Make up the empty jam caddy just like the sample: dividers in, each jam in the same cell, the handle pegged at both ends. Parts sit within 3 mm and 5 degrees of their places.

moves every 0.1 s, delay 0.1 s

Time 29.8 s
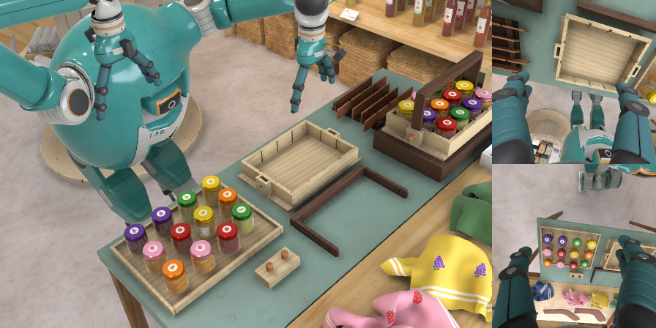C541 R424647484499600500561501579126t500425646i512574647m488574647e351600473 L523677521500600499439500421126t500575645i512426647m488426647e531645592

hold
R500497500e499496504 L500497500
R499491501e497487511 L500490500e499495499
R499483501499500499500e496479512 L500481500499500499500e498489499
R499476501e496476508 L499475501e496482499
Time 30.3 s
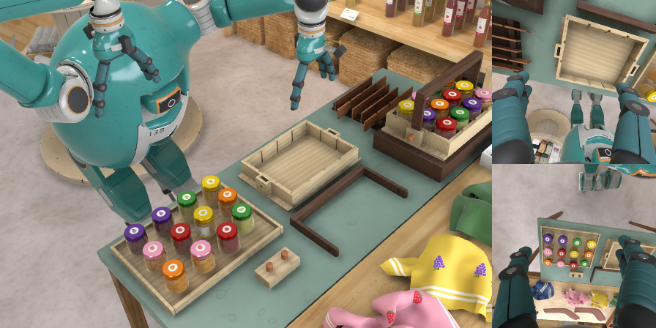C541 R424644484500600500561501579126t500425646i512574647m488574647e351597475 L523674521501600499439500421126t500575645i512426647m488426647e530644592

R499471501e498475506 L499470501e495477499
R499474501500500500500e498476505 L499473500e494478499
R499479501e497477504 L500478500500500499500e494478501
R499481500499500499500e497477503 L500480500e494478502
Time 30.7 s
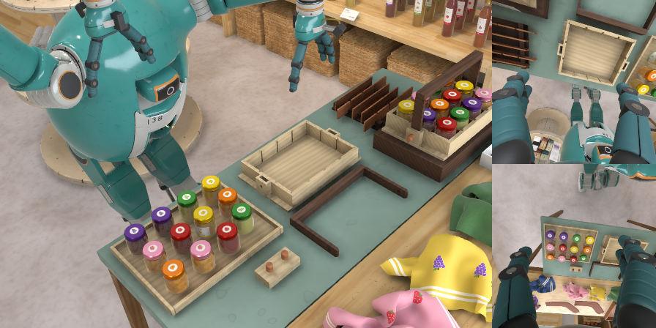C541 R423632484500600499561501579126t500425646i512574647m488574647e349587478 L522662522501600498439500421126t500575645i512426647m488426647e528635591

R499480500e497476504 L500480500e493477503
R499480500e498475504 L499479500e492477503
R500480500e499475503 L499480500e491477503
R501481500e500475503 L500482500e489476504
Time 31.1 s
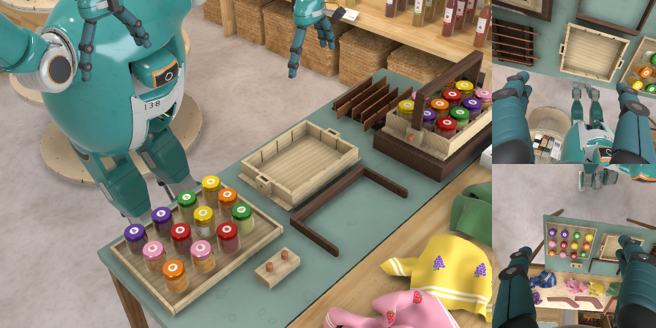C541 R423623484501600498561501579126t500425646i512574647m488574647e348576480 L522653522502600498439500421126t500575645i512426647m488426647e525625592

R502485499501500501500e501476503 L501488500500500501500e488479504
R502493497e503479502 L502496499e488485503
R503501496501500501500e504490499 L502504498501500501500
Re503499498 L501506499501500501500
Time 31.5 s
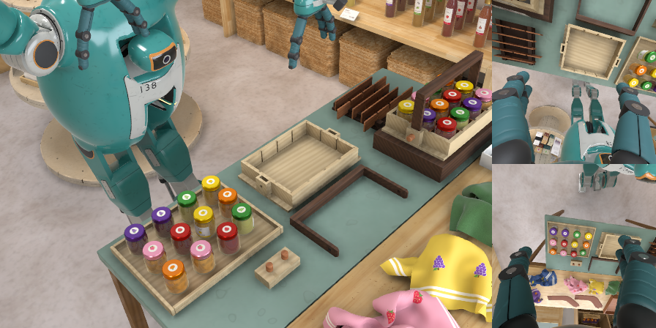C541 R424618484500600499561501580126t500425646i512574647m488574647e349566481 L523648522501600499439500421126t500575645i512426647m488426647e520616593

R501502499
hold
hold
B500501499
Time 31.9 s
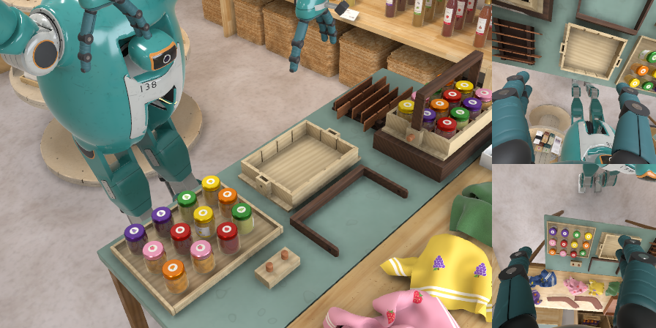C541 R424619483500600500561500580126t500425646i512574647m488574647e350566481 L523650521500600499439500421126t500575645i512426647m488426647e520616593

B503505493
B507513482
L502499500 B511521471
B514526464
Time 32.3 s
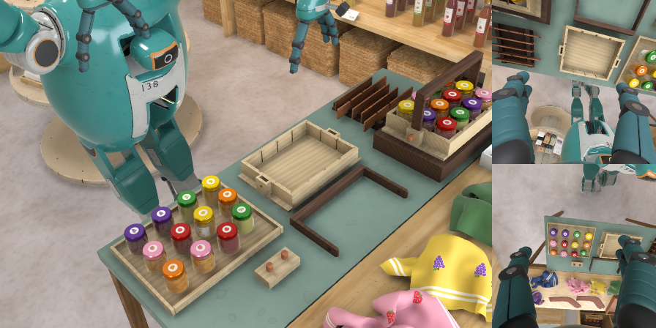C541 R424619484500600500563500577126t500425646i512574647m488574647e350566483 L524650518501600499436500423126t500575645i512426647m488426647e523616591

B516529461
B515528462
B513523468
B509516477
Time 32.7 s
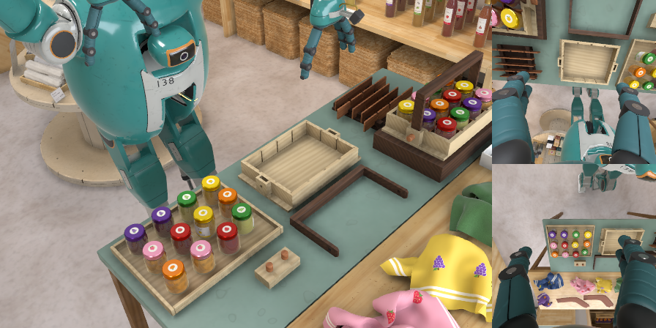C541 R428619487500600500572501570126t500425646i512574647m488574647e353566494 L531650510500600499428500431126t500575645i512426647m488426647e537616582

B504508488
hold
hold
hold
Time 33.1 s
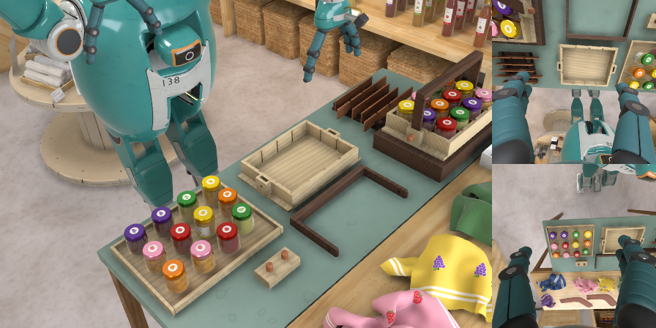C541 R428619488500600500574500567126t500425646i512574647m488574647e354566499 L532649507500600499426500433126t500575645i512426647m488426647e542616578

hold
hold
hold
hold
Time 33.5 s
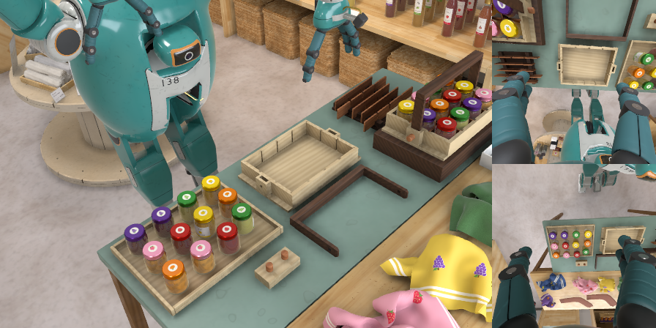C541 R428619488500600500574500567126t500425646i512574647m488574647e354566498 L532650507500600499426500433126t500575645i512426647m488426647e541616578

hold
L500500500
R501502502502499500500
R500504505504497499500
R500506507506495498500e496503497
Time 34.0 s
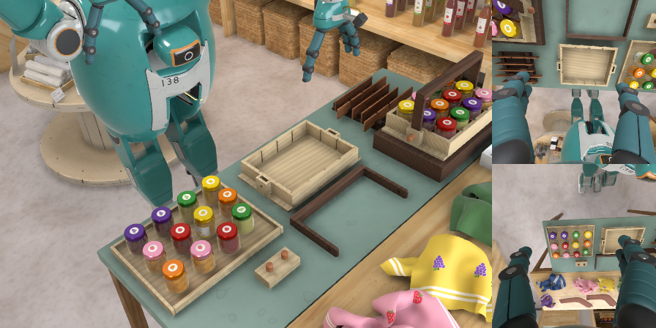C541 R428619488500600501574500568126t500425646i512574647m488574647e354566498 L532649507500600499426500433126t500575645i512426647m488426647e541616578

R500508510509494496500e495503498
R501509513511492495500e494504496
R502510516513490494500e494506494
R503510518515489492500e493507493
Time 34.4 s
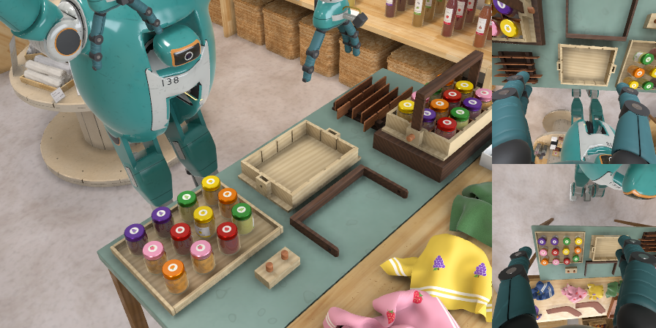C541 R428622493504599514567488573126t500425646i512574647m488574647e352567497 L531649507500600499426500433126t500575645i512426647m488426647e541616578

R503509521517489490500e491509491
R505506523519489488500e490510491
R506504524520489485500e490511491
R509501523520490482500e488513490
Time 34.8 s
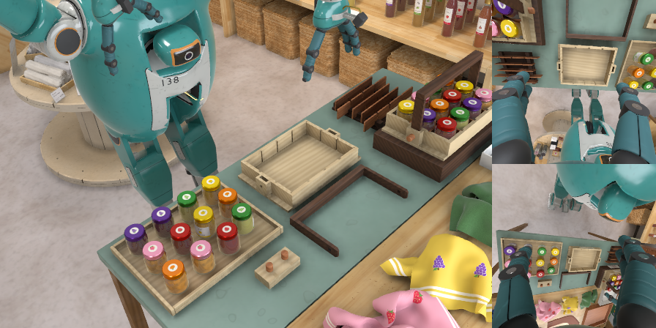C541 R430626502513591539551460577126t500425646i512574647m488574647e348571493 L531649507500600499426500433126t500575645i512426647m488426647e541616578

R511495521519492478500e486513491
R514492517519495475500e486514490
R517487512517498472500e485516491
R521484504514502470500e485517491
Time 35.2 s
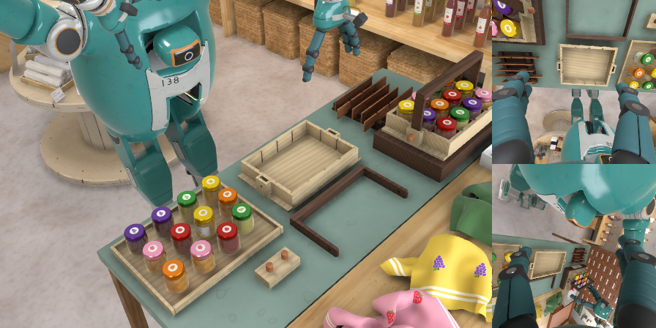C541 R435624512532568566524427564126t500425646i512574647m488574647e343576489 L531649507500600499426500433126t500575645i512426647m488426647e541616578

R524480494510507469500e485518491
R525477483506511468500e484518493
R525478472502516468500e485519493
R526479460498521470500e485520493
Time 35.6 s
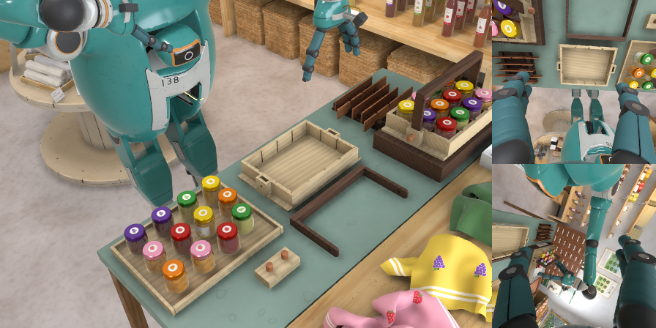C541 R446614511562535571491414550126t500425646i512574647m488574647e337583486 L532649507500600499426500433126t500575645i512426647m488426647e541616578

R523480450494525474500e485520494
R520486441491529478500e487522492
R515492435488531484500e489522492
R509500432486532491500e491521492
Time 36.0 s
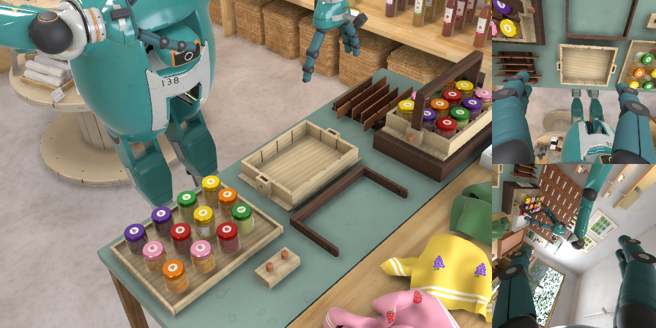C541 R457606489591508541479424562126t500425646i512574647m488574647e331592482 L532650507500600499426500433126t500575645i512426647m488426647e541616578

R504509433486531497500e494520491
R500519438487528503500e496519490
R497529445488525510500e500520489
R495538453489521516500
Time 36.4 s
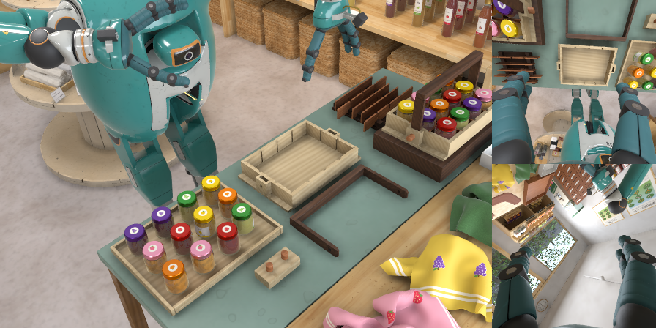C541 R459609460600506497506440580126t500425646i512574647m488574647e329600479 L531649507500600499426500433126t500575645i512426647m488426647e541616578

R493544462490517520500
R491548472491512524500e505515487
R489552484493507528500
R488556493494502531500
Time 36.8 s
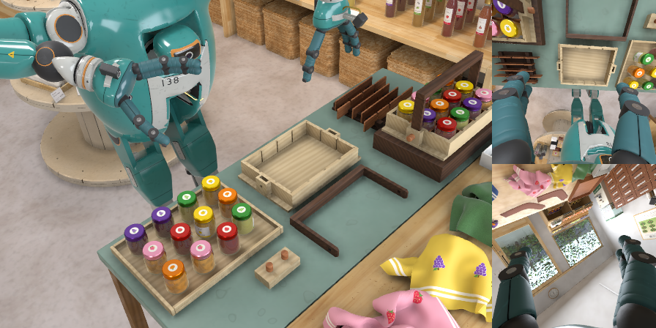C541 R456628442591529471540459582126t500425646i512574647m488574647e330608473 L531649507500600499426500433126t500575645i512426647m488426647e541616578

R486556502496497532500e511510487
R484550509497492531500e511506489
R483544515498488530500e511507489
R481540518499486529500e513507489
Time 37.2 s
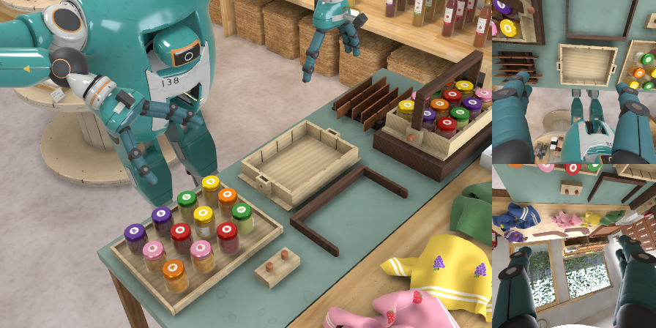C541 R450652442570564470549487586126t500425646i512574647m488574647e335612468 L532650507500600499426500433126t500575645i512426647m488426647e541616578

R480536521500484528500e514505488
R479529522501483526500e514502490
R479524521502482524500e514502491
R479518520502482522500e513501492
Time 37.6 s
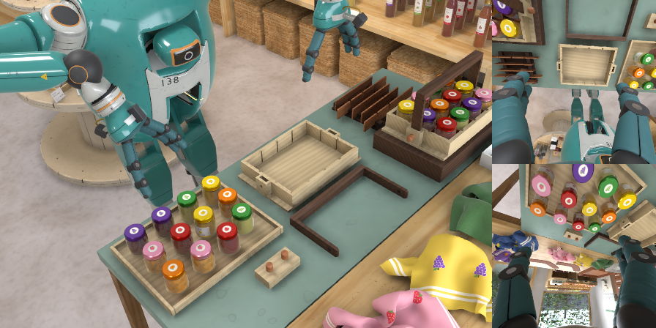C541 R440668451544588482528505596126t500425646i512574647m488574647e340614464 L531650507500600499426500433126t500575645i512426647m488426647e541616578

R479513518502483520500e511497494
R480510517503484518500
R483507514503486515500
R485506512503488513500
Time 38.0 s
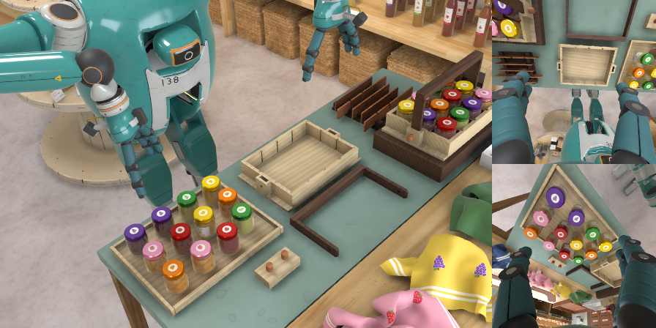C541 R430675460519598493500507600126t500425646i512574647m488574647e345614461 L531649507500600499426500433126t500575645i512426647m488426647e541616578

R487503509503489511500e507496497
R490501507502491508500
R493500505502494506500
R495501504502497504500
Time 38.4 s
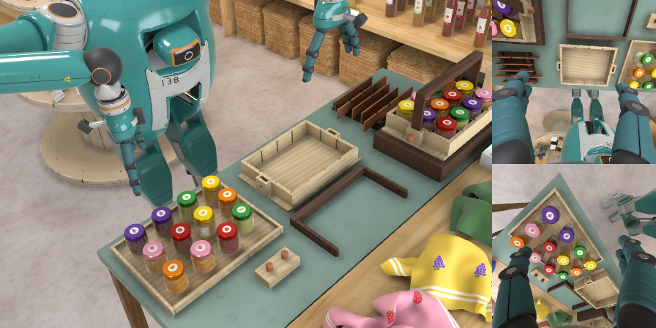C541 R424676464504600499483502599126t500425646i512574647m488574647e348613460 L532649507500600499426500433126t500575645i512426647m488426647e541616578

hold
hold
Rt500502500i500499500m500499500 L504504507501495500500t500498500i500502500m500502500e504497508
Rt500510500i500490500m500490500 L508508514501491500500t500490500i500510500m500510500e507494517
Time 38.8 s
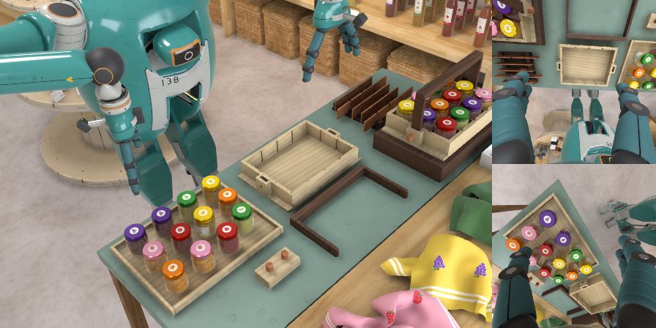C541 R422677465500600500480500598126t500425646i512574647m488574647e348613460 L531649507500600499426500433126t500575645i512426647m488426647e541616578

Rt500512500i500488500m500488500 L511511520501488500500t500488500i500512500m500512500e508491524
Rt500511500i500489500m500489500 L512510522501485500500t500489500i500511500m500511500e507492526
Rt500508499i500490499m500490499 L513513524502484500500t500492500i500511500m500511500e508499524
Rt500506500i500489500m500489500 L513514523502485500500t500494500i500511500m500511500
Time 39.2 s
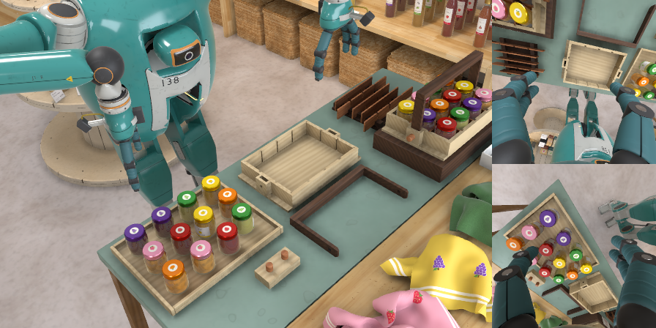C541 R422676465500600500480500598108t500437646i512562647m488562647e348613460 L536653515501600501439501421109t500563646i512438647m488438647e544613587

Rt500505500i500489500m500489500 L513514523502485500500t500495500i500511500m500511500
Rt500506500i500488500m500488500 L513512523501485500500t500494500i500511500m500511500
Rt500507500i500489500m500489500 L513513524502485500500t500493500i500511500m500511500
Rt500508500i500489500m500489500 L514513524502484500500t500492500i500511500m500511500
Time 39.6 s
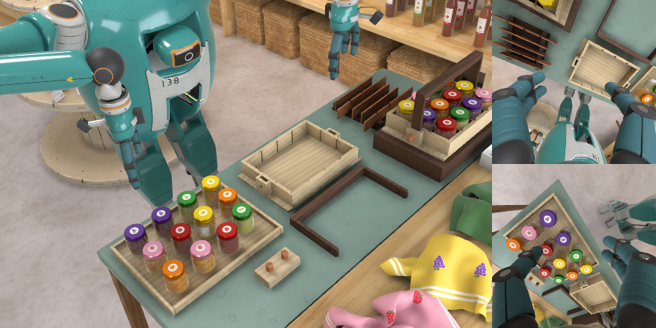C541 R422677465500600500480500598089t500444646i512549647m488549647e348613460 L541660525500600503458503409089t500556646i512451647m488451647e547615597

Rt500508500i500489500m500489500 L514513523502484500500t500492500i500511500m500511500
Rt500509500i500495500m500495500 L513513523502485500500t500491500i500512500m500512500
Rt500509500i500495500m500495500 L513513523502485500500t500491500i500512500m500512500
Rt500509500 L513513523502485500500t500491500i500512500m500512500
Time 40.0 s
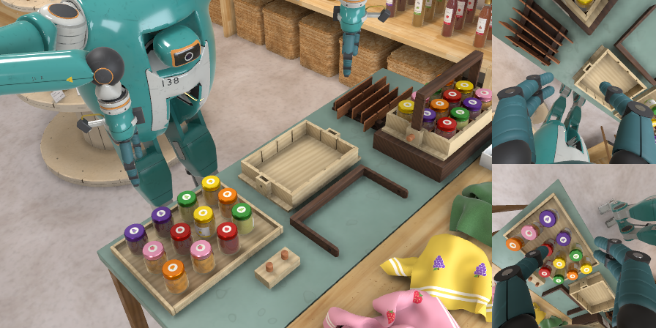C541 R422677465500600500480500598067t500453646i512537647m488537647e348614460 L547665536499600505481505402067t500547646i512463647m488463647e549616607

Rt500499500 L513513523502485500500t500490500i500513500m500513500
Rt500506499i500493499m500493499 L513513523501485500500t500489500i500513500m500513500
Rt500503500i500499500m500499500 L513513523501485500500t500488500i500512500m500512500
Rt500509499i500495499m500495499 L513512523502484500500t500487499i500506499m500506499
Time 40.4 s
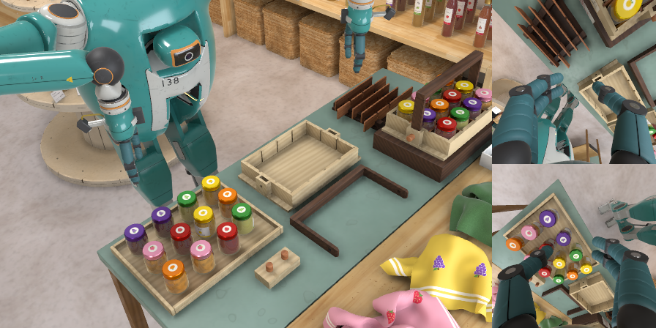C541 R422677465500600500480500598058t500459646i512534647m488534647e348614460 L552671546497600507504507400040t500535646i512478647m488478647e549618616

Rt500502500i500503500m500503500 L513513523502484500500t500487499i500504499m500504499
L514513523502485500500t500487500
L514513524502485500500t500495498i500506498m500506498
L513513523501485500500t500498500i500501500m500501500
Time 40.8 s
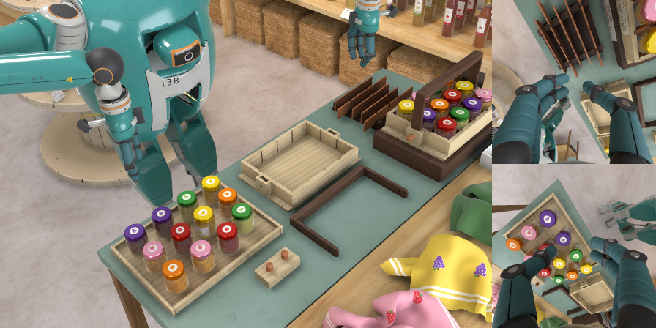C541 R422677465500600500480500598052t500465645i512533646m488533646e348614460 L558677556495599509527510404018t500520645i512485646m488485646e548618625

L513513523501485499500t500495498i500502499m500502499
L513513523502485499500t500486495i500507497m500507497
L513512523502485500500t500500501i500499500m500499500
L513513523502485500500t500494498i500506499m500506499
